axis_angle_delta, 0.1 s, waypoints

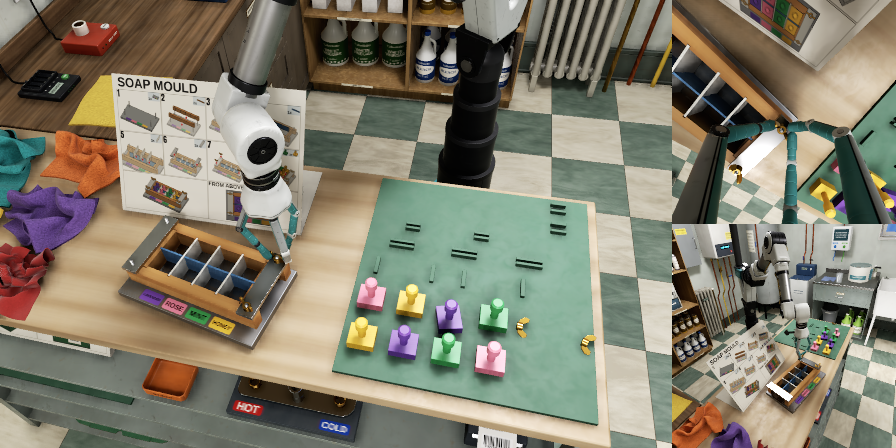R 63 -735 82, 0 -2 -100, 82 57 -1, 18, tips 0 -19 200, 12 7 199, 2 14 195. Base. Camera 622 -1063 914, -49 42 -76, 70 71 -6

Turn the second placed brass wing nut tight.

position: -0.1 0.4 0.0; rotation: 0.47 -0.12 0.88 1.1; gripper: 1.8; thumb: 0.0 0.3 -0.1; index: 0.2 0.1 0.0; middle: -1.3 -0.3 0.3
base: 0.0 0.0 0.0
